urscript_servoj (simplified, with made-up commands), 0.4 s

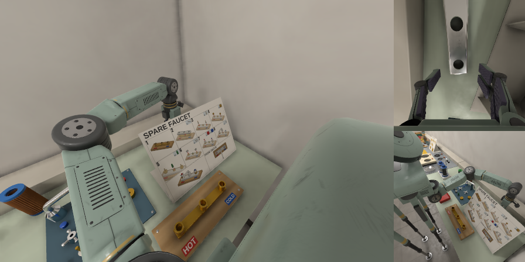R joints -3 108 95 74 71 90 8, 720 -347 83, -1 1 -100, -98 -19 0, 80. Torso joints 603. Base. Camera 219 -58 535, 57 -53 -63, -68 -74 0
servoj([-0.0467, 1.8794, 1.6655, 1.2972, 1.2456, 1.5733, 0.1401])
rq_move(85)
set_torso([0.603])
set_base([0.000, 0.000, 0.0000])

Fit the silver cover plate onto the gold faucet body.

servoj([-0.0363, 1.8734, 1.6722, 1.2986, 1.2522, 1.5582, 0.1042])
set_base([0.000, 0.000, 0.0001])
